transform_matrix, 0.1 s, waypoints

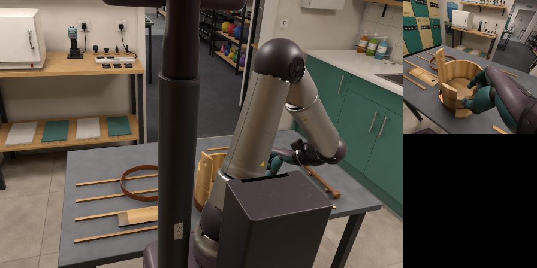R 288 -201 165, 8 52 -85, 97 15 18, 15, tips 15 25 124, 15 68 125, 6 43 74, -10 40 66, -21 39 60. Base. Camera -422 251 729, 83 -30 -47, -31 -95 7
matrix: -0.226 0.971 0.076 0.288 0.838 0.155 0.524 -0.201 0.497 0.182 -0.848 0.165; gripper: 0.015; thumb: 0.015 0.025 0.124; index: 0.015 0.068 0.125; middle: 0.006 0.043 0.074; ring: -0.010 0.040 0.066; little: -0.021 0.039 0.060
base: 0.000 0.000 0.000

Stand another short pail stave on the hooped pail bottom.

matrix: -0.410 0.911 -0.056 0.288 0.840 0.400 0.366 -0.201 0.356 0.103 -0.929 0.164; gripper: 0.014; thumb: 0.015 0.026 0.124; middle: 0.006 0.043 0.075; ring: -0.010 0.041 0.066
